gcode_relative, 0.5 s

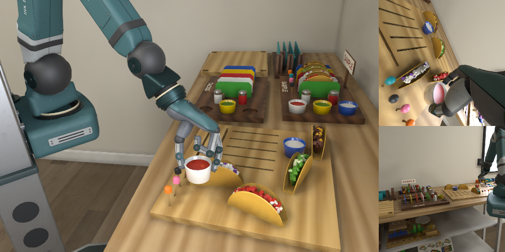R 237 -434 116, -27 -21 -94, 76 -65 -7, 33, tips 15 14 124, 15 80 126, 7 44 63. Base. Camera -62 -893 495, 47 75 -46, 83 -55 -6

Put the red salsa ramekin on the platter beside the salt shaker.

G91 G1 X81.0 Y60.1 Z28.6 A0.2 B-0.3 C12.3 S18.2
